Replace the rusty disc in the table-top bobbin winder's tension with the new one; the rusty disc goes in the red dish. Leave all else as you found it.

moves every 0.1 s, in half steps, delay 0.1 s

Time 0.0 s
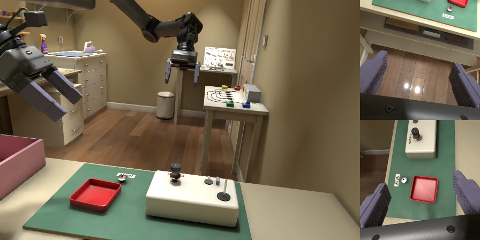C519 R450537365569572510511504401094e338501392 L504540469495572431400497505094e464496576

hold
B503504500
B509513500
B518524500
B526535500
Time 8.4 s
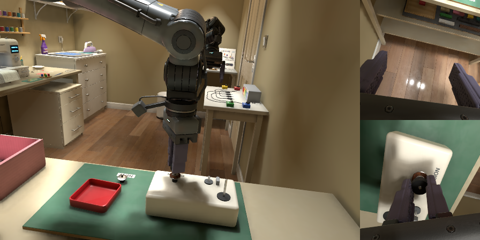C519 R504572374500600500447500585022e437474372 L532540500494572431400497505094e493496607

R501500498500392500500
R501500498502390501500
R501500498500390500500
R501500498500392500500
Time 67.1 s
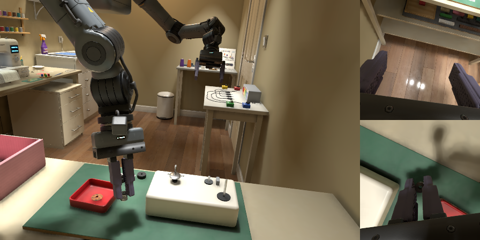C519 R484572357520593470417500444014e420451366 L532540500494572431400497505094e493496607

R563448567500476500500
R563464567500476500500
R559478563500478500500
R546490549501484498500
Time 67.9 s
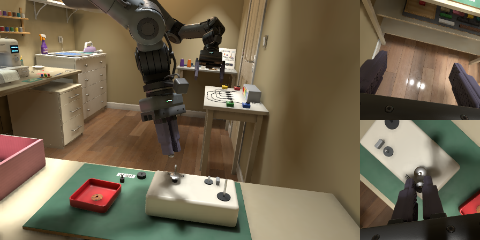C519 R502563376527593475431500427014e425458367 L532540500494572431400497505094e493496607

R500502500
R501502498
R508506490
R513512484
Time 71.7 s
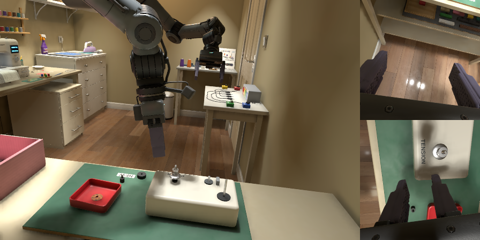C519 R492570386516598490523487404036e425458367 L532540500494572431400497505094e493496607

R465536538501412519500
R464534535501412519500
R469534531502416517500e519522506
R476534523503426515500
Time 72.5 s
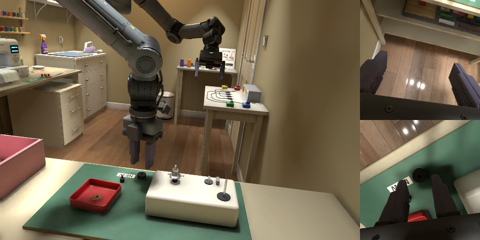C519 R481586397500600500591500459036e430469370 L532540500494572431400497505094e493496607

R500518500
hold
hold
hold
R500508500
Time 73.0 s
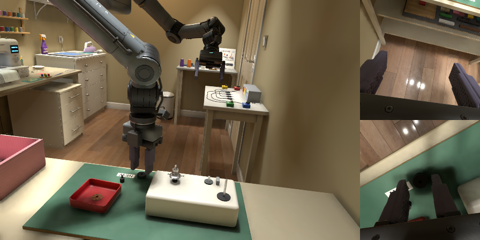C519 R481589397500600500591499459036e431470370 L532540500494572431400497505094e493496607

R500520500
R500524500
R502520501
R502512501
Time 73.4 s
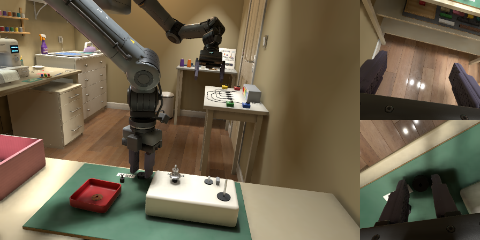C519 R481593397500600500591500459036e431473371 L532540500494572431400497505094e493496607

hold
hold
R501498498500500500484
hold
R500500500
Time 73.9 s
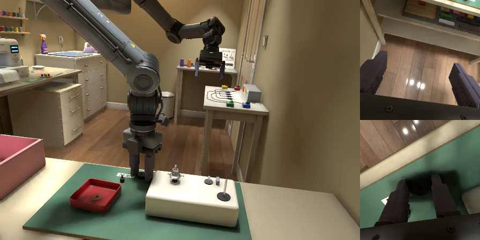C519 R481593397500600500591500459036e432473371 L532540500494572431400497505094e493496607

hold
hold
hold
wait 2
R500482500
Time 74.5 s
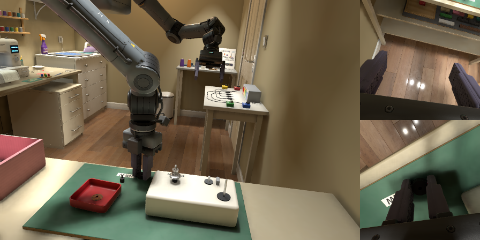C519 R481593397500600500591499459023e432473371 L532540500494572431400497505094e493496607

R501462498
R505440491
R512424486
R527424467
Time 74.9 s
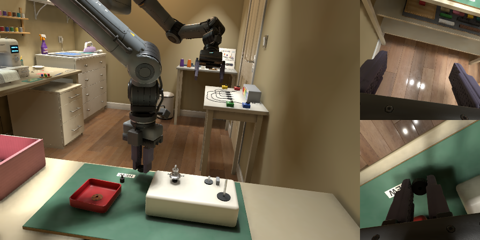C519 R482583396501600500591499459023e429466369 L532540500494572431400497505094e493496607

R544434446502498501500
R551442437502496501500
R556450433
R556464433499498502500
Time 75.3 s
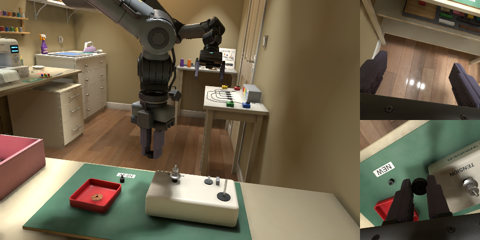C519 R493568382500600501592500461023e431461368 L532540500494572431400497505094e493496607

R553480438
R541494452500498500500
R526500466
R513502484
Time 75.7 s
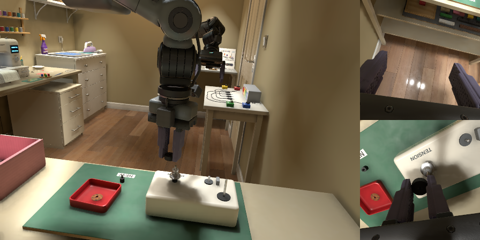C519 R502565372500600501592501462023e437464369 L532540500494572431400497505094e493496607

R505500496498500499500
hold
hold
R504506509
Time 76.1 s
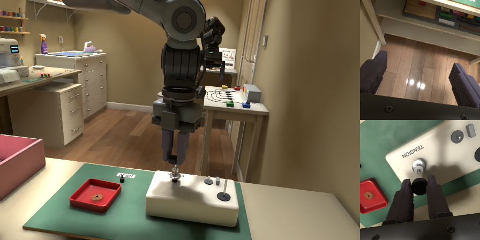C519 R503565370500600500593500462023e437464369 L532540500494572431400497505094e493496607

R509512517
R507516516
R504514509
hold
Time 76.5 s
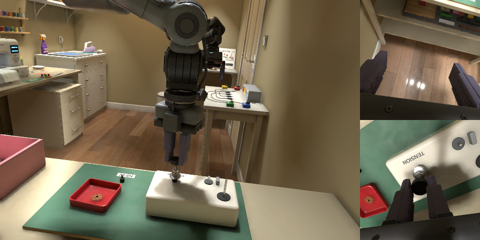C519 R504568373500600500593500462023e438466370 L532540500494572431400497505094e493496607

hold
R500500500
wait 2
R500506500
R500512500
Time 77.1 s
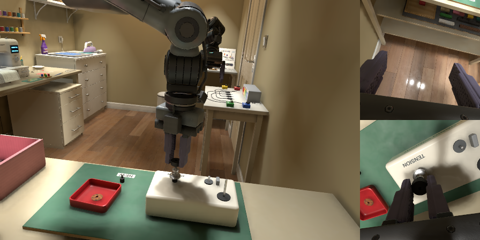C519 R504568374500600500593500462023e439467370 L532540500494572431400497505094e493496607

R500514500
R500512500
hold
hold
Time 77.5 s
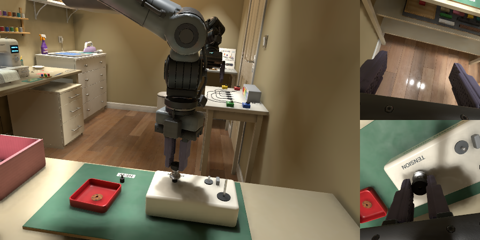C519 R504571374500600500593500462023e439468371 L532540500494572431400497505094e493496607

R500504500500546500500
R500504500500592500500
R500504500500606500500
R499504502500608500500
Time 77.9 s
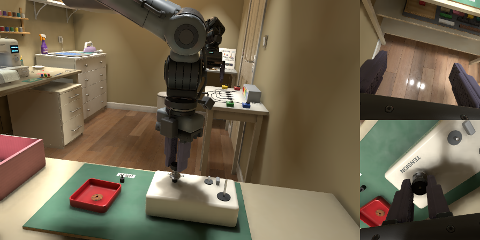C519 R504571374500600500568500426023e439469371 L532540500494572431400497505094e493496607

R499504502500610500500
R499504502500610500500
R499504502500610500500
R499504502500610500500
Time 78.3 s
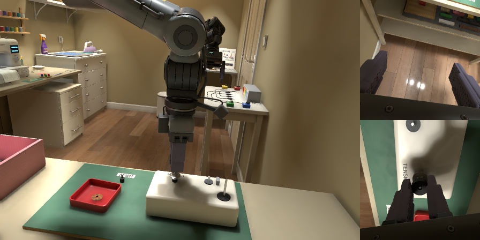C519 R504571373500600500492500400023e438471371 L532540500494572431400497505094e493496607

R499504502500610500500
R499504502500610500500
R499504502500610500500
R499504502500610500500
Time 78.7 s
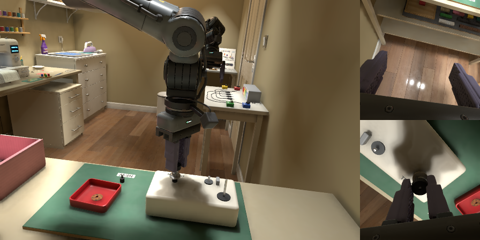C519 R504571373500600500421500438023e437473372 L532540500494572431400497505094e493496607

R499504502502610501500
R499504502502610501500
R501504503500608500500
R501504503500610500500
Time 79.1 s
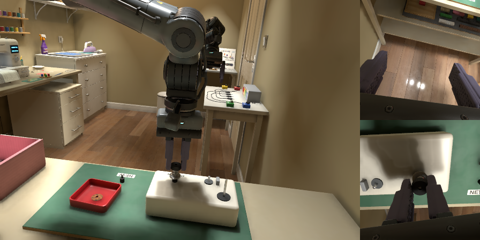C519 R504571373500600500401500516023e436475373 L532540500494572431400497505094e493496607

R501504503500610500500
R501504503500610500500
R501504503500610500500
R501504503500610500500
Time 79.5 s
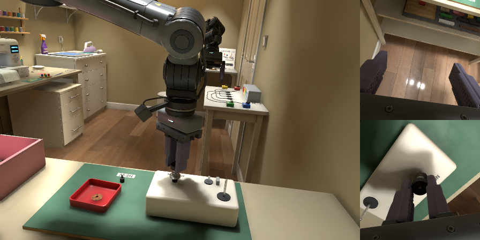C519 R504571373500600500445500584023e435478374 L532540500494572431400497505094e493496607

R501504503500610500500e500498500
R502504501501610498500
R502504501501610498500
R502502501500610500500e503500499
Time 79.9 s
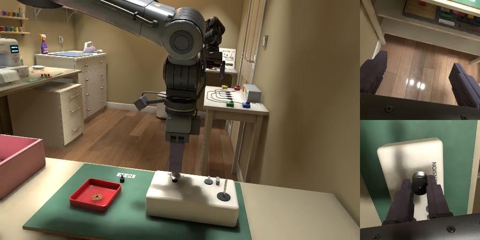C519 R504571373500600500524500597023e435479374 L532540500494572431400497505094e493496607

R502502501500608500500
R502504501500608500500
R502502501500610500500
R502502501500602500510
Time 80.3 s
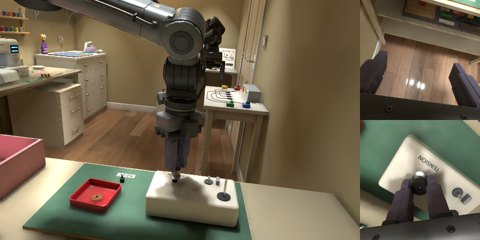C519 R504571374500600500588500548023e435480375 L532540500494572431400497505094e493496607

R500502500500564500508
R500502500500522500500
R500502500500504500500
R500502500
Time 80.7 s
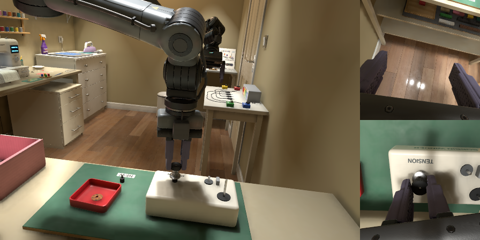C519 R504571374500600500599500511031e435482376 L532540500494572431400497505094e493496607

hold
R500500500500492500500
R500500500500454500500
R500500500500412500500
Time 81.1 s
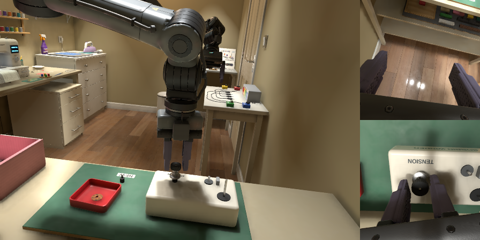C519 R504572374500600500598500518031e435481375 L532540500494572431400497505094e493496607

R501500498501394498500
R500500500501390498500
R500498500500390500500
R500500500500390500500
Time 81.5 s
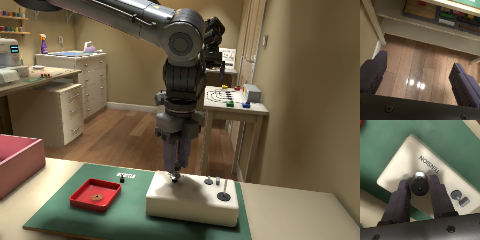C519 R504571374500600500547500588031e436478374 L532540500494572431400497505094e493496607

R500500500500390500500
R500500500500390500500
R502500501498390499500
R500500500498390499500
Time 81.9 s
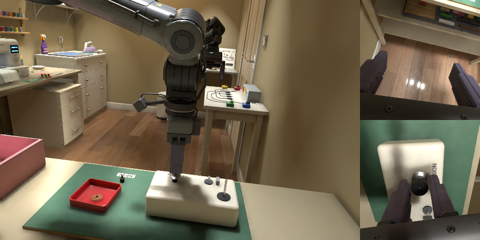C519 R504571374500600500475500597031e436476373 L532540500494572431400497505094e493496607

R500500500500390500500
R500500500500392500500
R500500500500392500500
R498500499500390500500
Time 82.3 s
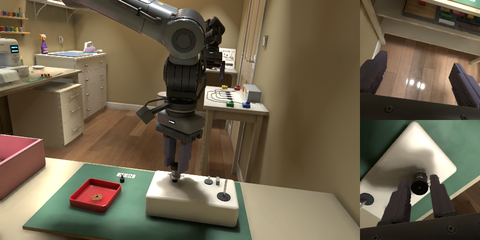C519 R504571374500600500412500547031e437473372 L532540500494572431400497505094e493496607

R500500500500390500500
R500500500500390500500
R500500500500390500500
R500500500500390500500
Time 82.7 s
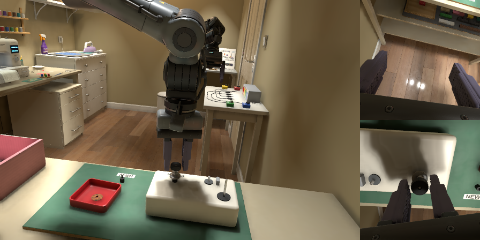C519 R504572374500600500410500456031e438471372 L532540500494572431400497505094e493496607

R500500500500390500500
R500500500500390500500
R500500500500392500500
R500500500500390500500
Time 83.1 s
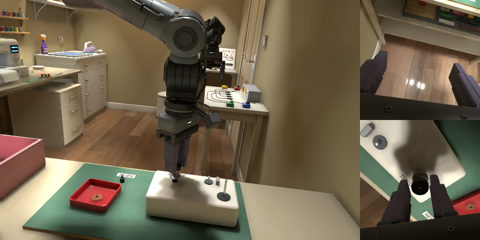C519 R504572374500600500472500404031e439470371 L532540500494572431400497505094e493496607

R500500500501390498500
R500500500500390500500
R500500500500390500500
R502500501500390500500
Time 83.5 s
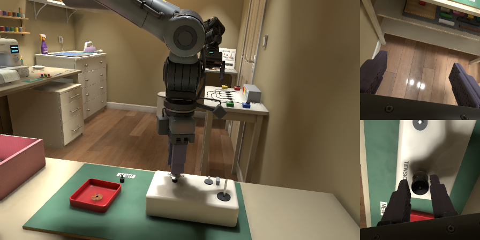C519 R504572373500600500544500410031e439468371 L532540500494572431400497505094e493496607

R500500500500390500500
R500500500500398500500
R500500500500436500500
hold
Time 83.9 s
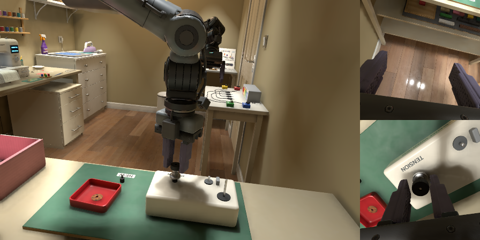C519 R504572374500600500595500469031e440467370 L532540500494572431400497505094e493496607

hold
hold
R500500500500500500489
hold
hold
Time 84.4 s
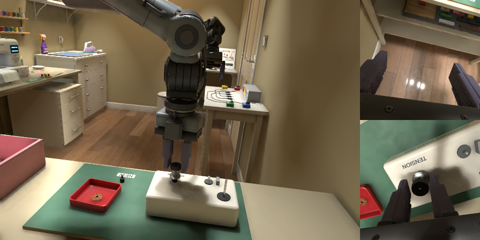C519 R504572374500600500595500470031e440467370 L532540500494572431400497505094e493496607

hold
hold
hold
R500500500500526500496e503494499
R500500500500570500500
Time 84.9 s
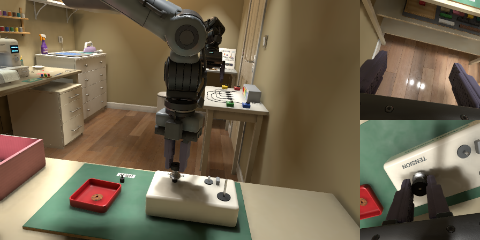C519 R504572374500600500595500467023e440466370 L532540500494572431400497505094e493496607

R500500500500600500500
R498500499500608500500
R498500499500608500500
R497500501500610500500
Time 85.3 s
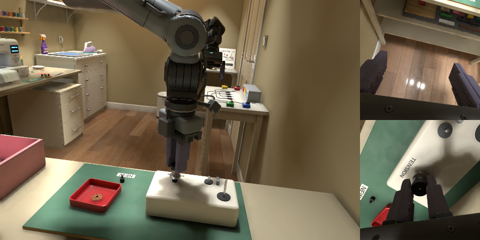C519 R505572374500600500539500408023e440468371 L532540500494572431400497505094e493496607

R497500501500610500500
R497500501502610501500
R499500502502610501500
R499500502500610500500
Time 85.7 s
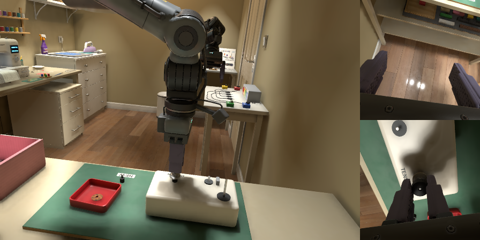C519 R505572373500600500467500406023e439469371 L532540500494572431400497505094e493496607

R498500503500608500500
R498500503502610501500
R498500503502610501500
R498500503502610501500
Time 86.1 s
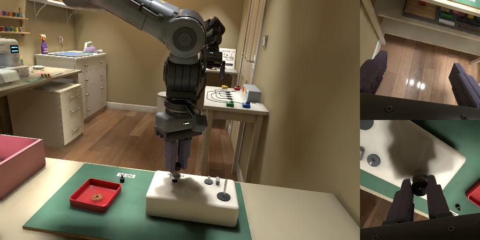C519 R504572373500600500408500462023e438471372 L532540500494572431400497505094e493496607

R500500504502608501500
R500500504500608500500
R501500503500610500500
R501500503502610501500
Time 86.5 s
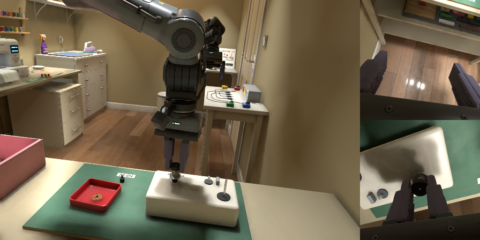C519 R504572373500600499409500542023e437474372 L532540500494572431400497505094e493496607

R501500503503610499500
R501500503501610498500
R501500503500610500500
R502500501500610500500e501506503
